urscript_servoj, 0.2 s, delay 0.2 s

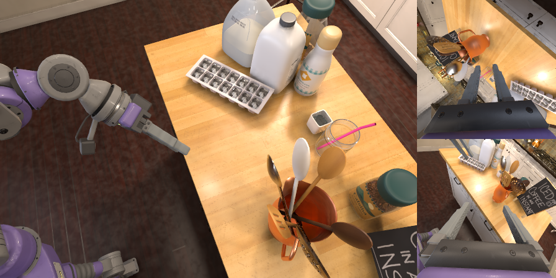R joints 31 -22 58 59 72 80, 364 -172 384, 62 54 -58, 75 -63 21, 80. L joints 11 -3 70 41 56 10, 515 150 294, 57 -42 -71, -36 64 -68, 28. Torso joints 291. Camera 503 -85 791, 14 42 -90, 94 -35 -2
servoj([0.5430, -0.3858, 1.0073, 1.0279, 1.2557, 1.3990]) # right
rq_move(0) # right
servoj([0.1970, -0.0492, 1.2233, 0.7150, 0.9800, 0.1723]) # left
rq_move(166) # left
set_torso([0.291])

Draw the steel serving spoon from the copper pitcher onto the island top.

servoj([0.5440, -0.3857, 1.0076, 1.0287, 1.2572, 1.3983]) # right
servoj([0.0492, 0.0025, 1.2413, 0.6200, 0.8004, 0.0419]) # left
